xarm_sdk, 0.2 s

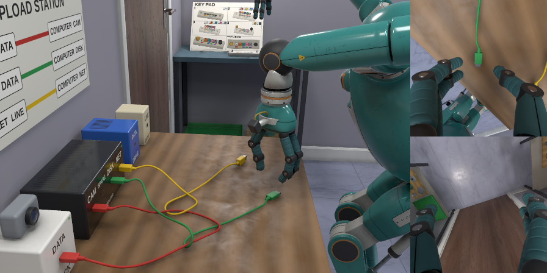R 527 -341 299, 0 0 -100, 0 100 0, 126, tips 0 -75 146, 12 74 147, -12 74 147. L 254 510 75, -2 -3 -100, 93 -37 -1, 48, tips 0 33 148, 12 -33 149, -12 -32 150. Base. Camera 73 1307 474, 36 -85 -38, -92 -39 1
right.set_servo_cartesian([527.4, -341.5, 299.1, 180.0, 0.0, 180.0])
right.set_gripper_position(850)
right.move_thumb(0.0, -74.9, 145.6)
right.move_index(11.5, 73.6, 146.7)
right.move_middle(-11.5, 73.6, 146.7)
left.set_servo_cartesian([254.4, 509.5, 75.2, -179.4, 1.8, 68.5])
left.set_gripper_position(323)
left.move_thumb(0.0, 32.6, 148.3)
left.move_index(11.5, -32.5, 149.5)
left.move_middle(-11.5, -32.4, 149.9)
base.move(0.0, 0.0, 0.0)

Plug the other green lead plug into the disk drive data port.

right.set_servo_cartesian([527.4, -341.4, 299.1, 180.0, 0.0, 180.0])
left.set_servo_cartesian([254.5, 509.5, 75.3, -179.4, 1.8, 68.5])
left.set_gripper_position(832)
left.move_thumb(0.0, 74.1, 145.8)
left.move_index(11.5, -70.7, 147.4)
left.move_middle(-11.5, -70.9, 147.2)
